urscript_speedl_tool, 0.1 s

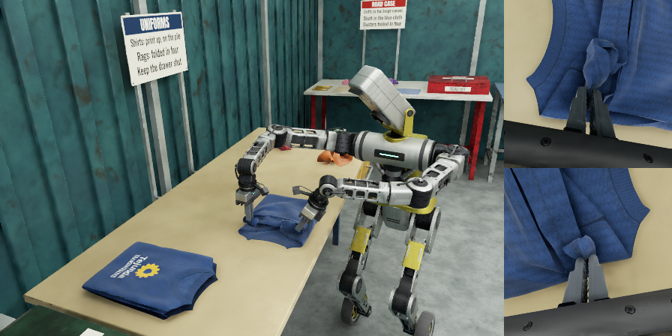R -49 756 1380, 0 100 0, -48 0 -88, 4. L 135 756 1287, -44 87 24, 48 0 88, 6. Base. Camera 1620, -2 37 93, 100 5 0

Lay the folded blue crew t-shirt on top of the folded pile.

speedl(in_tool([-0.002, 0.007, 0.014, 0.00, 0.00, -0.04]), a=5) # right
rq_move(242) # right
speedl(in_tool([-0.013, -0.007, 0.005, 0.00, 0.00, 0.00]), a=5) # left
rq_move(238) # left
set_base([0.000, 0.000, 0.00])
